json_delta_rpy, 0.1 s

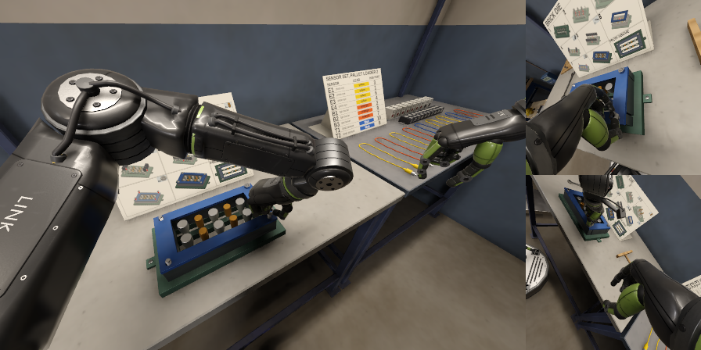R 401 -357 201, 0 0 -100, 50 87 0, 19, tips 15 23 124, 15 71 126, 7 43 74, -10 40 66, -21 40 60. L 407 -17 79, 0 0 -100, -51 -86 0, 5, tips 18 -32 107, 19 -60 108, 6 -45 63, -10 -42 56, -22 -42 51. Base. Camera 108 -3 439, 78 0 -62, 0 -100 0

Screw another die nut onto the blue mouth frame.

{"left": {"position": {"x": 0.0, "y": 0.7, "z": -0.5}, "rotation": {"roll": 0.5, "pitch": 0.0, "yaw": 0.0}, "grip": 0.00}}
